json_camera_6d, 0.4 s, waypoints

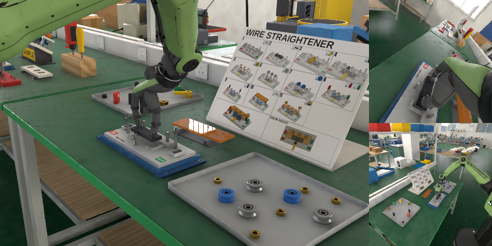R -94 4 989, -6 94 35, -64 -30 70, 34, tips 15 13 124, 15 81 126, 6 45 63, -10 43 56. Base. Camera 423, 1 -94 -35
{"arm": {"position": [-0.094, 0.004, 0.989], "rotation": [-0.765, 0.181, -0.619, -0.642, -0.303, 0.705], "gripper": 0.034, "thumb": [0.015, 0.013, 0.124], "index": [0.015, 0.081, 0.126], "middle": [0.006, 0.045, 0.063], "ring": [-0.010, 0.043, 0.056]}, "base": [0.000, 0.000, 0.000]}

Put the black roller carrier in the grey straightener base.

{"arm": {"position": [-0.096, 0.014, 0.993], "rotation": [-0.773, 0.204, -0.601, -0.634, -0.296, 0.714], "gripper": 0.019, "thumb": [0.016, 0.027, 0.123], "index": [0.016, 0.067, 0.124], "middle": [0.006, 0.045, 0.063], "ring": [-0.010, 0.043, 0.056]}, "base": [-0.001, 0.000, -0.001]}
